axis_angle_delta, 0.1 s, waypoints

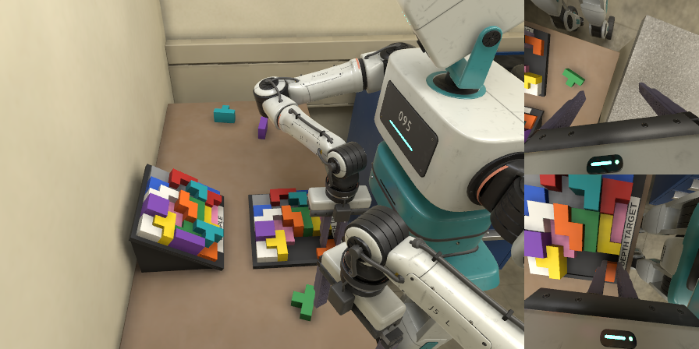R 256 8 26, 0 0 -100, -100 10 0, 22. L 329 282 139, 0 0 -100, -34 94 0, 128. Base. Camera 526 560 778, -13 -73 -67, -99 17 1

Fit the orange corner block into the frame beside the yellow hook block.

right position: 0.0 0.0 -0.1; gripper: 3.1
left position: 0.0 0.0 0.0; rotation: -0.28 0.03 -0.96 0.9
base: 0.0 0.0 0.0
